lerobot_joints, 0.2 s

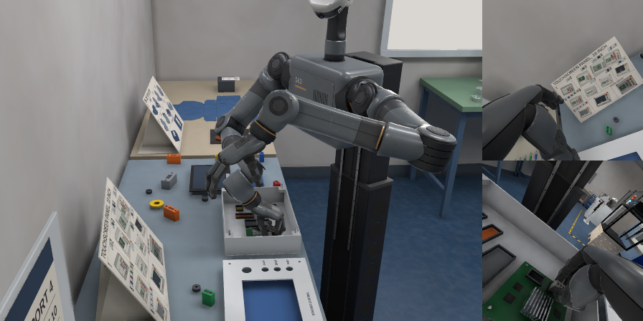R joints 33 28 -68 108 78 -83 -79, 284 33 42, -2 1 -100, -90 44 3, 7, tips 17 34 123, 24 57 125, 6 58 124, -14 42 56. L joints 28 83 -16 128 73 -71 36, 540 265 385, -1 0 -100, -97 25 1, 96, tips 17 13 122, 29 -106 123, 6 -107 125, -18 -107 121. Torso joints 761. Base. Camera 1051 1207 928, -45 -80 -41, -87 49 1
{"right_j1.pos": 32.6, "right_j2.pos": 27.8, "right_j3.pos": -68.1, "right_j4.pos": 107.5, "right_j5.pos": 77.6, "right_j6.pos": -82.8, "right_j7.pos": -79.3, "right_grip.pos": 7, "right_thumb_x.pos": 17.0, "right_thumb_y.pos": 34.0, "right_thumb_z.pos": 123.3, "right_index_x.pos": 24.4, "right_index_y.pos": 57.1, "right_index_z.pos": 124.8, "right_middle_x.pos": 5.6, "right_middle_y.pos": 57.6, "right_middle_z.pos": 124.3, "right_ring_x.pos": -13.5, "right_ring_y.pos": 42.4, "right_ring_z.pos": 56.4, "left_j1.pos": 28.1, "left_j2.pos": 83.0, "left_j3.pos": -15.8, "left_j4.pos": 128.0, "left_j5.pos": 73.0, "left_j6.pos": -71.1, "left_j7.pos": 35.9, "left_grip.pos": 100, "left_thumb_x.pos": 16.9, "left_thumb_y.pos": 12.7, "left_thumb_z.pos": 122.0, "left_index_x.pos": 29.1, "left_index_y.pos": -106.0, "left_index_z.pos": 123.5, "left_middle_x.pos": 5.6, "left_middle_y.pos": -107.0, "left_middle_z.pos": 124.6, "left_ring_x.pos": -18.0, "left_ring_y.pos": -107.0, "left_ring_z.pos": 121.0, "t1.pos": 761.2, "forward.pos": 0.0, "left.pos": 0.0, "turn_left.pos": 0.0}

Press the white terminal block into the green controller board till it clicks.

{"right_j1.pos": 32.4, "right_j2.pos": 27.8, "right_j3.pos": -68.2, "right_j4.pos": 107.2, "right_j5.pos": 77.4, "right_j6.pos": -82.6, "right_j7.pos": -79.7, "right_grip.pos": 0, "right_thumb_x.pos": 22.0, "right_thumb_y.pos": 66.0, "right_thumb_z.pos": 108.3, "right_index_x.pos": 23.4, "right_index_y.pos": 39.1, "right_index_z.pos": 116.8, "right_middle_x.pos": 5.6, "right_middle_y.pos": 43.6, "right_middle_z.pos": 116.3, "right_ring_x.pos": -13.3, "right_ring_y.pos": 41.6, "right_ring_z.pos": 56.8, "left_j1.pos": 28.1, "left_j2.pos": 83.0, "left_j3.pos": -15.8, "left_j4.pos": 128.0, "left_j5.pos": 73.0, "left_j6.pos": -71.1, "left_j7.pos": 36.0, "left_grip.pos": 100, "left_thumb_x.pos": 16.8, "left_thumb_y.pos": 12.6, "left_thumb_z.pos": 122.0, "left_index_x.pos": 29.1, "left_index_y.pos": -106.0, "left_index_z.pos": 123.5, "left_middle_x.pos": 5.6, "left_middle_y.pos": -106.9, "left_middle_z.pos": 124.6, "left_ring_x.pos": -18.0, "left_ring_y.pos": -107.0, "left_ring_z.pos": 121.0, "t1.pos": 761.2, "forward.pos": 0.0, "left.pos": 0.0, "turn_left.pos": 0.0}
